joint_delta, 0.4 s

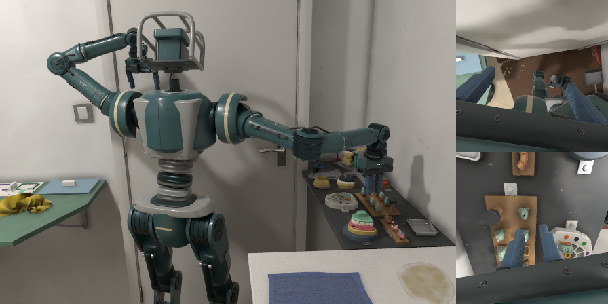R joints 101 124 -101 86 -96 88 -71, 125 -693 81, 0 0 -100, -56 83 0, 24. L joints 14 126 56 130 148 -100 61, 193 221 423, 31 6 -95, -3 -100 -7, 110. Torso joints 470. Base. Camera -1253 -658 632, 90 33 -29, 33 -94 -3

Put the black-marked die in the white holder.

R526486460445489477602500 L500498499504499502501500 T502 B500500500
